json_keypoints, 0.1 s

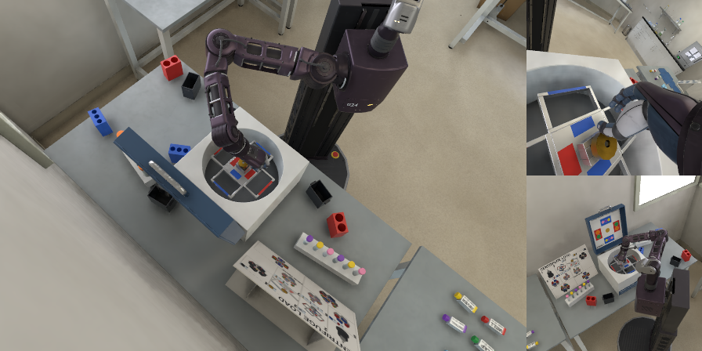R 279 -363 933, 0 0 -100, 25 97 0, 31, tips 21 21 104, 20 64 105, 5 64 105, -9 34 55, -18 33 50. Base. Camera 735 -459 1932, -38 11 -92, 6 99 10
{"arm": {"points": [279.1, -362.9, 1052.5, 272.7, -387.6, 932.5, 285.3, -338.1, 932.5], "thumb": [21.0, 20.7, 103.7], "index": [19.7, 64.5, 105.2], "middle": [5.3, 64.5, 105.1], "ring": [-8.7, 34.0, 55.4], "little": [-18.4, 32.9, 50.2]}, "base": [0.0, 0.0, 0.000]}

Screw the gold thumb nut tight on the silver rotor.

{"arm": {"points": [293.0, -370.4, 1052.0, 286.8, -395.6, 932.0, 299.6, -345.2, 932.0], "thumb": [10.9, 19.2, 103.7], "index": [19.4, 65.2, 104.9], "middle": [5.3, 64.4, 105.0], "ring": [-8.7, 33.4, 55.4], "little": [-18.1, 32.9, 50.4]}, "base": [0.0, 0.1, 0.000]}
